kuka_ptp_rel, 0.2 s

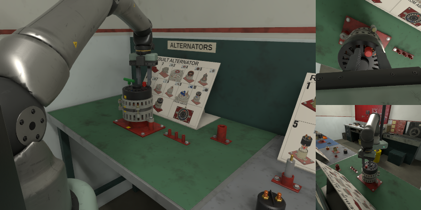R joints 29 55 -2 52 2 73 3, 634 -346 189, 0 0 -100, -56 -83 0, 34. Torso joints 546. Base. Camera -272 -118 404, 90 -29 -32, -31 -95 -1

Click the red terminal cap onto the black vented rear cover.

PTP_REL {A1 0.00, A2 -0.62, A3 -0.03, A4 -0.77, A5 0.00, A6 1.36, A7 0.01}
